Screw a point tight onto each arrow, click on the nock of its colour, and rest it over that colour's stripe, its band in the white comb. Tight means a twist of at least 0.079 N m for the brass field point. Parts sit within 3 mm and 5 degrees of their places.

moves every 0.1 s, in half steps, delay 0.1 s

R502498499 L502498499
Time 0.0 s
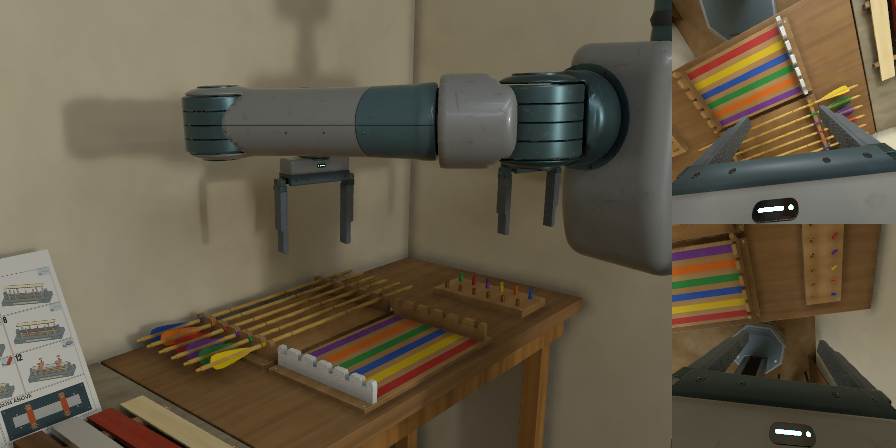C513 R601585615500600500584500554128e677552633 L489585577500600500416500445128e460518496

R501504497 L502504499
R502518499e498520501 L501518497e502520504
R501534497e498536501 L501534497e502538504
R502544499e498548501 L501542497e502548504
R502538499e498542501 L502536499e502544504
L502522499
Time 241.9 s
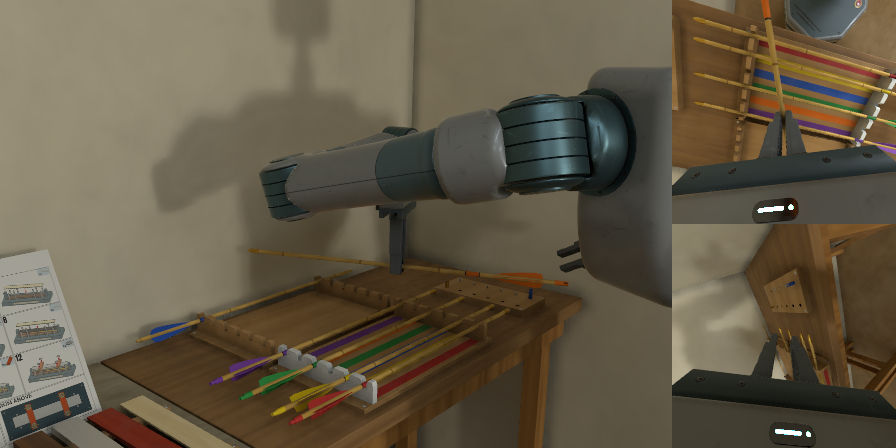C513 R624606625429548551504576435024e687628527 L533605599500600500461500408007e484547532

R438538604531476522500 L537486430497606499500e481488480
R428546621536474527500 L523492455497606499500e488488488
R428546625537474526500 L506498477498606501500e493488495
R435542617535478525500 L494506487498604501500e492490493
R450532592529484522500 L472520494500604504500
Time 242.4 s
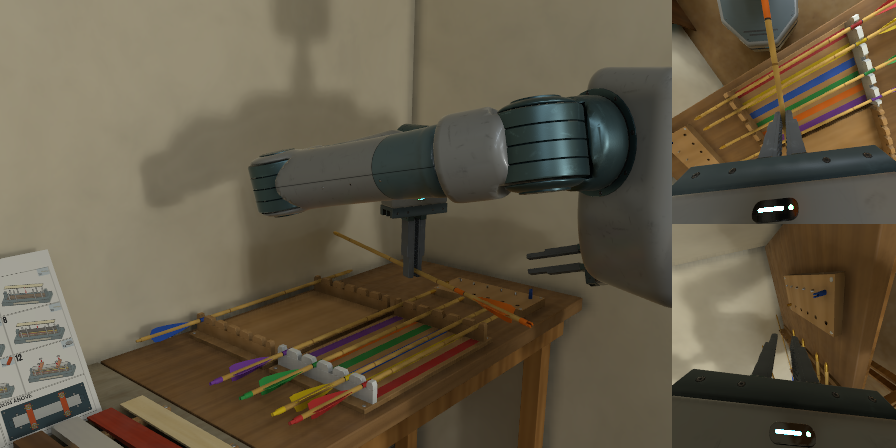C513 R612613644415528546502587451024e684627536 L538603588500600500412500453007e479544527

R463522565521490516500 L448536494502602508500
R478512536 L416560493504602512500
R489504514506498504500 L394578492505602515500
L386592492505596515500
L394596492505586515500
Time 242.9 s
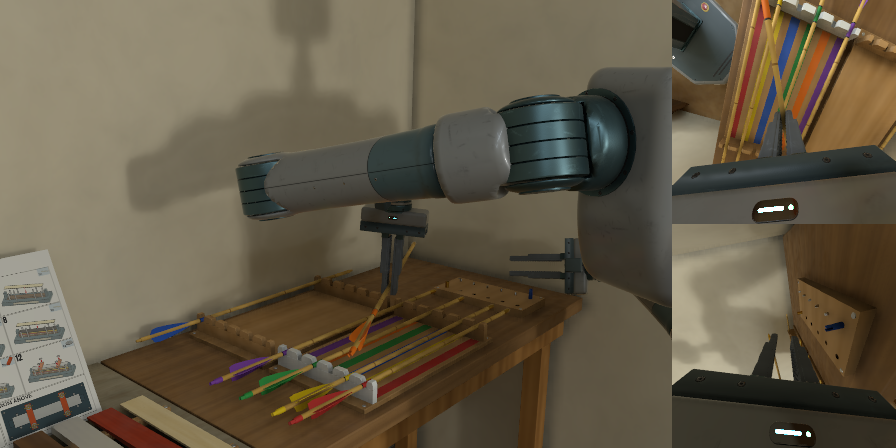C513 R604618658410512541496593464024e679624547 L524614587494600503405494531007e475545521

L417594494504566513500e481520453
L442584495503548510500
L468560498
L487534500502512504500
hold
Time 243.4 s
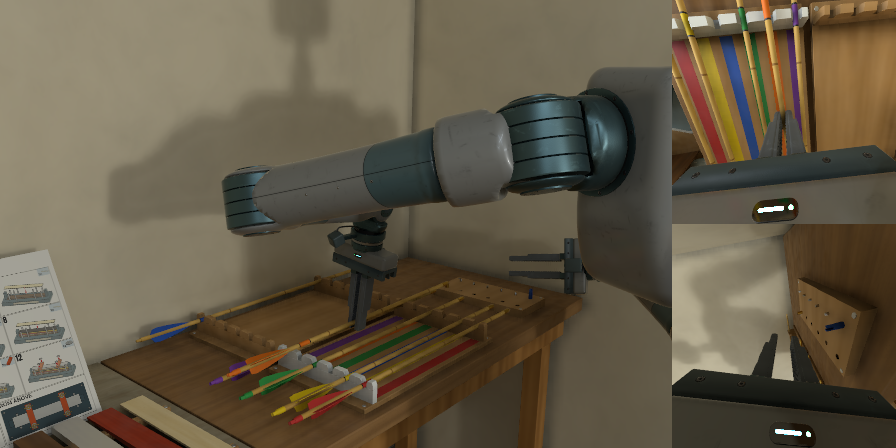C513 R604618658410512541496593464024e679624547 L510631587489599508425487565007e471549511

hold
hold
hold
L504502498500502500500
L504506498
L504518498
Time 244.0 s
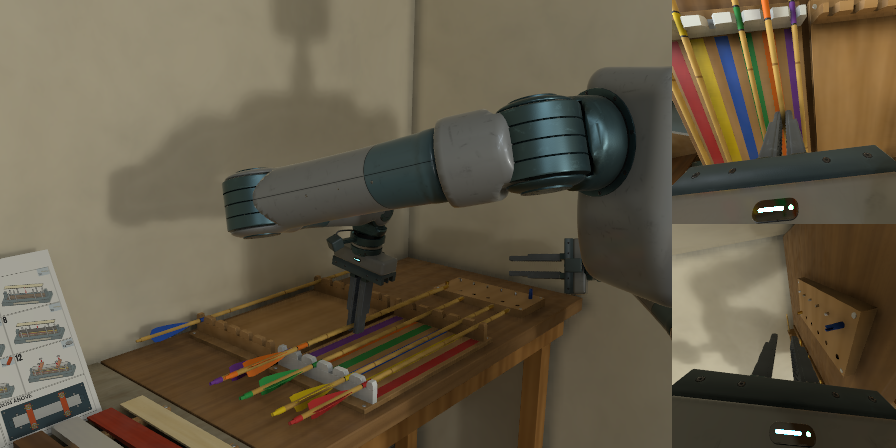C513 R604618658410512541496593464024e679624547 L509632587489599509426486565007e471550511

L504526498500502500500
L504528498
L502524499
L501516497
L501508497500502500515
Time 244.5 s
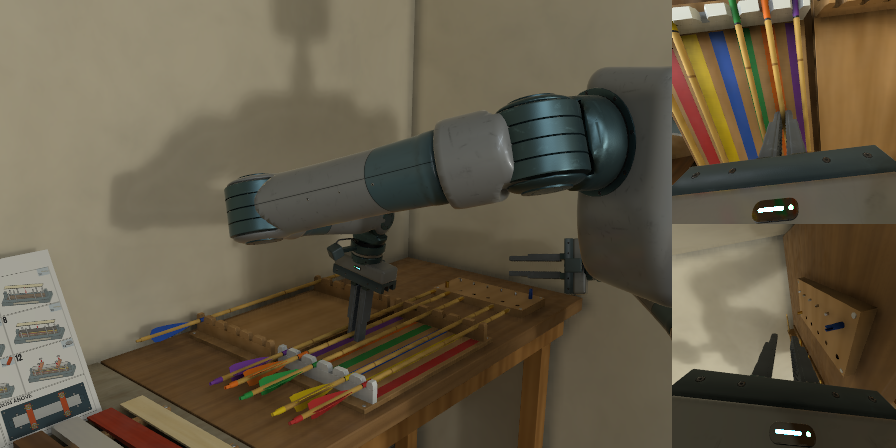C513 R604618658410512541496593464024e679624547 L510637587489599509426486566007e472552511

hold
hold
hold
L501494497
L503484496
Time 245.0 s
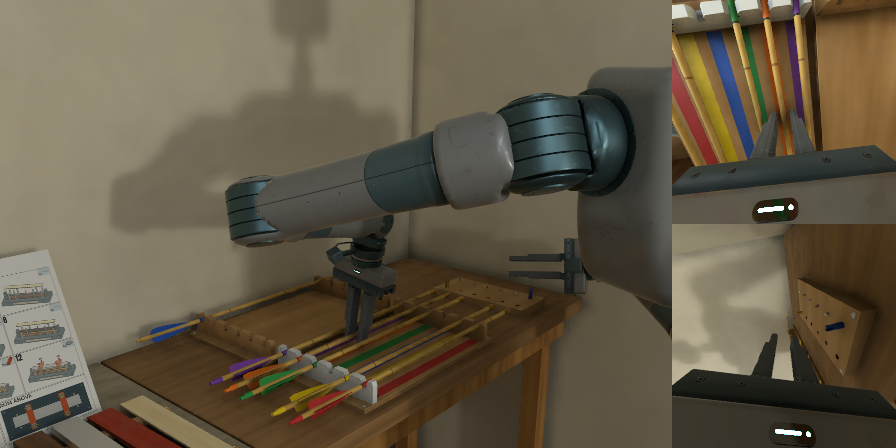C513 R604618658410512541496593464024e679624547 L510638587489599509427486567022e472553511

L502470499
L494454505502500504500
L480444519504500504500
L453450541509500509500
L426466566514500515504
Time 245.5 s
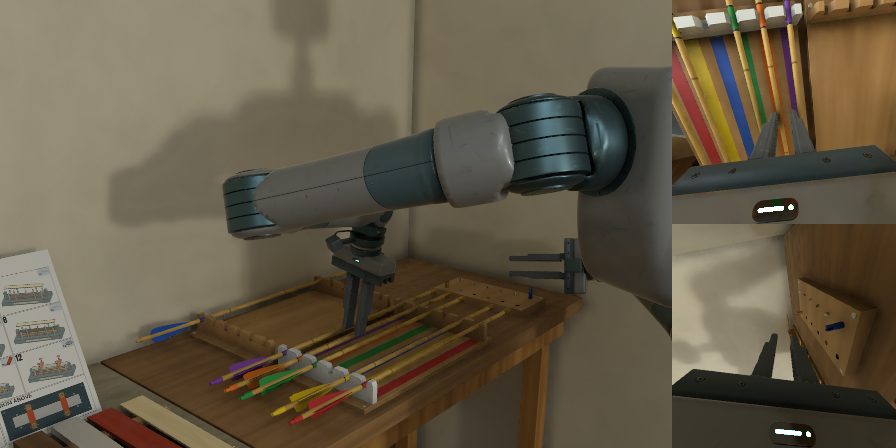C513 R604618658410512541496593464024e679624547 L508631588488599510427484566022e471550511

L399486588517498521500e506486521
L380494604521498525500e512492528
L369496614524498526500e516498532
L365496616525500528500e520504535
L364498617525500528500e525506541
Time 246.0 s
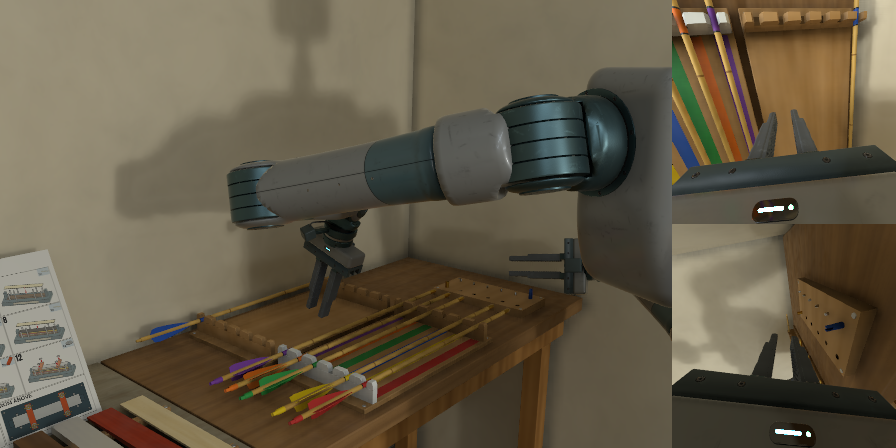C513 R604618658410512541496593464024e679624547 L489629605476595521429468563026e472547515

L366498613525500528500
L377496603524500526500
L397494589520500523500
L426494563515500517500
L452496539511500513500
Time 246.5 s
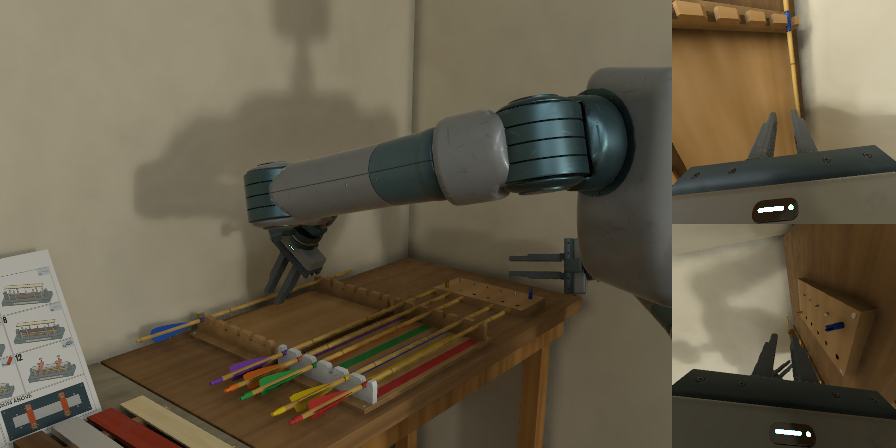C513 R604618658410512541496593464024e679624547 L461629630459584536437446556026e477549523

L478498518
L490498507
hold
hold
hold
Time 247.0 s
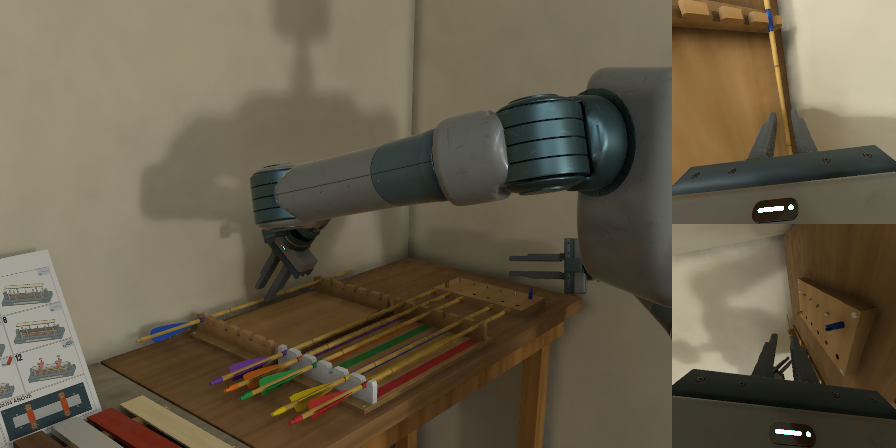C513 R604618658410512541496593464024e679624547 L457628633456581539439441554026e480550525

hold
L498506501
L492518506
L483534515
L476546523
L477542520
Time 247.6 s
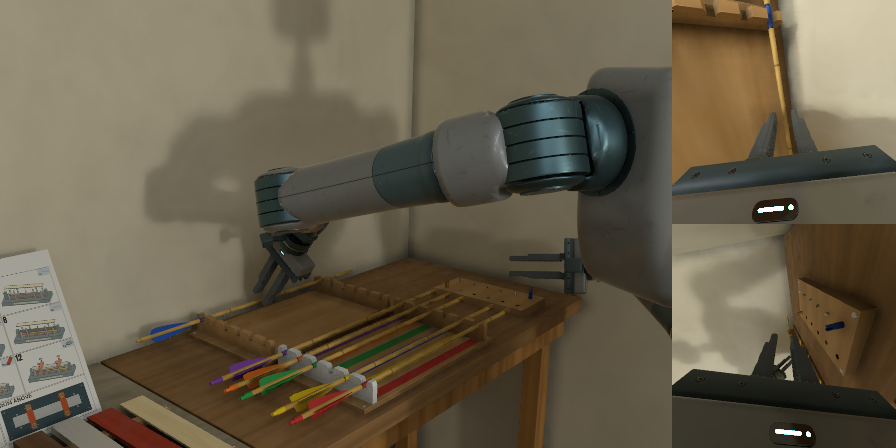C513 R604618658410512541496593464024e679624547 L456631635456581539439441554026e481552527

L485530514
L492514506
L498504501500500500474
hold
hold
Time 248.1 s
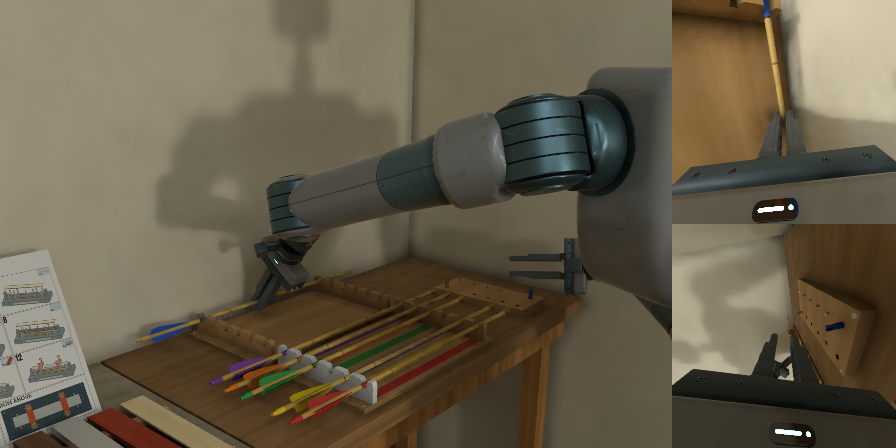C513 R604618658410512541496593464024e679624547 L452638638456581539439441554008e486555531

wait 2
L501494497
L501488497
L501466497
L504438498501500502500
L507410496502502508500e477454494
L513394496504502516500
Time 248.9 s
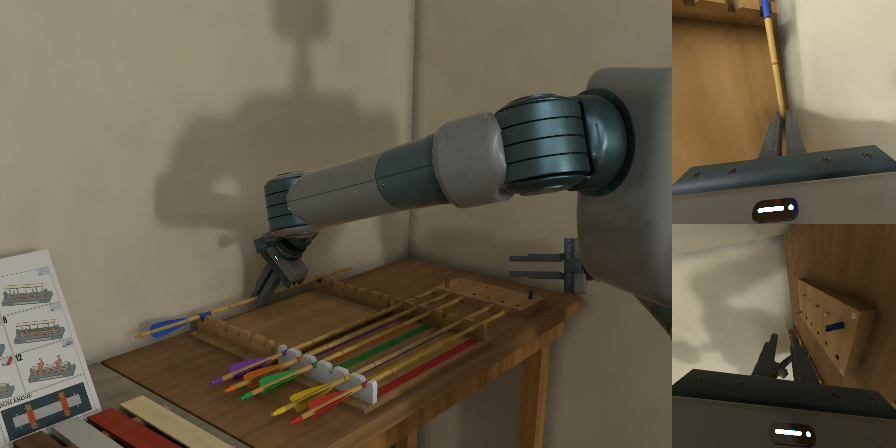C513 R604618658410512541496593464024e679624547 L452634638456581539439441554007e484553530

L523382497504504531500
L538378499504508549500
L553366507505514564500
L568354515506518575500e512460530
L582344526504524581500e523458542
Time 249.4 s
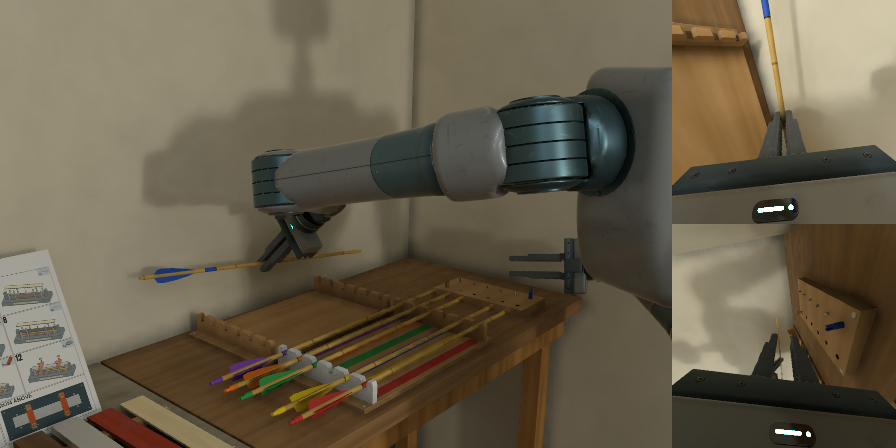C513 R604618658410512541496593464024e679624547 L456614638443570542454430554007e480544528

L595340533502528581500e529450550
L608340542500534580500e537448557
L620342552496536578500e544442561
L635348560493538575500e553440565
L646356566489538572500e561432570
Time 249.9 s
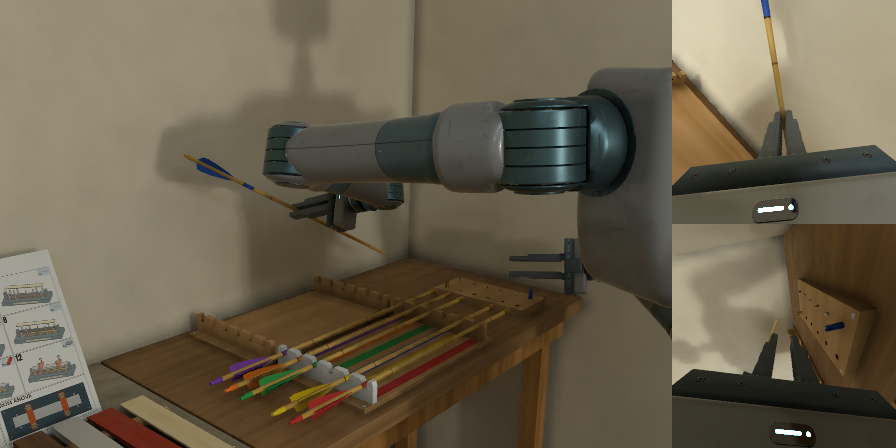C513 R604618658410512541496593464024e679624547 L476579645424527559515418556007e485533537

L661368572485540570500e568428569
L671380576482540567500e577424569
L684394578479540562500e585424567
L690406578478540560500e593426566
L697422578475540557500e596428559
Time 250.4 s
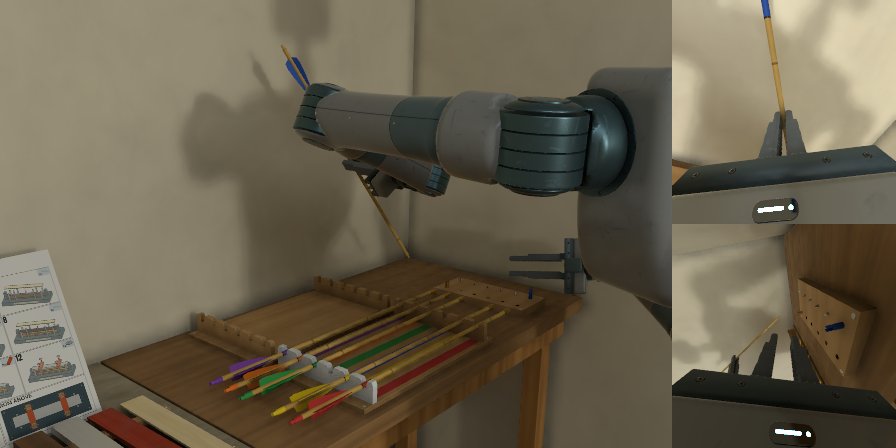C513 R604618658410512541496593464024e679624547 L509553660437499578565444551007e499518551

L700436579474542555500e604434558
L701452577471540550500e605440550
L694468571473540545500e605448544
L670488559476534537500e595466538
L637510546479528530500e580482530
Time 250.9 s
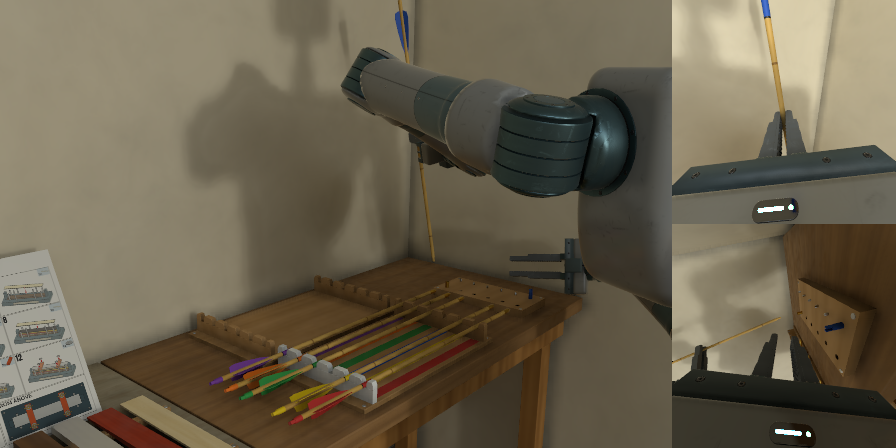C513 R605618658410512541496593464024e679624547 L550541676463495593592483536007e520504562

L590530529486520521500
L550544515
L520544504496506504500
L506536499
L501522497
